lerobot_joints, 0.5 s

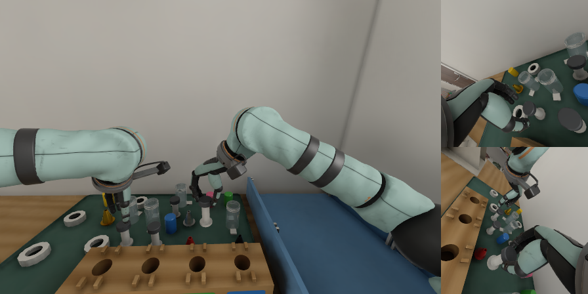R joints 112 47 -53 84 119 -92 36, 604 -6 1008, 1 0 -100, 55 83 1, 25, tips 12 21 104, 18 59 105, 3 58 105. L joints 139 62 -101 98 121 -112 140, 614 192 971, 0 0 -100, -73 -69 0, 40, tips 13 -13 104, 18 -66 105, 3 -66 105. Torso joints 97. Base. Head -5 -3. Camera 279 -7 1234, 95 -9 -29, -8 -100 3
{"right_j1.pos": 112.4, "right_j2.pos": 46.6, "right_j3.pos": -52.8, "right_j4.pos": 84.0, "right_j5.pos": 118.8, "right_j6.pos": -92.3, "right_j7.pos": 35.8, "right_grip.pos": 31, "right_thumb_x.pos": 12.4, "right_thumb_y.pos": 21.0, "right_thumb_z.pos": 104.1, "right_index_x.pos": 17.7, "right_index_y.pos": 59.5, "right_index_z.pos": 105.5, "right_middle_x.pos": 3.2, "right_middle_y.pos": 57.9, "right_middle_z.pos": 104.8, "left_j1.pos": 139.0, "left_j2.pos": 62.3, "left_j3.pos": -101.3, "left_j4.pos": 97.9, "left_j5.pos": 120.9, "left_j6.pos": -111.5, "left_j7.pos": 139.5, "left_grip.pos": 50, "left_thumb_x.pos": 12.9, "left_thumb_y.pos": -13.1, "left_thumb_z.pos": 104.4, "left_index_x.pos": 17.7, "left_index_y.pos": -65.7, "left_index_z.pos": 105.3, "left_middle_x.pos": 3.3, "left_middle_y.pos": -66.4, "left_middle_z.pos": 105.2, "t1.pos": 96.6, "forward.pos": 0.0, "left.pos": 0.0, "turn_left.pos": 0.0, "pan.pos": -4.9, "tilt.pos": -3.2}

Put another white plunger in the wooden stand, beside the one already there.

{"right_j1.pos": 109.9, "right_j2.pos": 48.5, "right_j3.pos": -49.0, "right_j4.pos": 97.5, "right_j5.pos": 128.0, "right_j6.pos": -93.1, "right_j7.pos": 30.9, "right_grip.pos": 14, "right_thumb_x.pos": 13.6, "right_thumb_y.pos": 30.4, "right_thumb_z.pos": 101.7, "right_index_x.pos": 17.0, "right_index_y.pos": 50.8, "right_index_z.pos": 103.4, "right_middle_x.pos": 3.7, "right_middle_y.pos": 56.1, "right_middle_z.pos": 104.0, "left_j1.pos": 136.7, "left_j2.pos": 62.0, "left_j3.pos": -101.9, "left_j4.pos": 97.6, "left_j5.pos": 118.5, "left_j6.pos": -109.9, "left_j7.pos": 140.2, "left_grip.pos": 50, "left_thumb_x.pos": 12.9, "left_thumb_y.pos": -13.3, "left_thumb_z.pos": 104.5, "left_index_x.pos": 17.7, "left_index_y.pos": -65.6, "left_index_z.pos": 105.4, "left_middle_x.pos": 3.0, "left_middle_y.pos": -66.8, "left_middle_z.pos": 105.3, "t1.pos": 96.6, "forward.pos": 0.2, "left.pos": 0.0, "turn_left.pos": 0.0, "pan.pos": -4.9, "tilt.pos": -3.2}
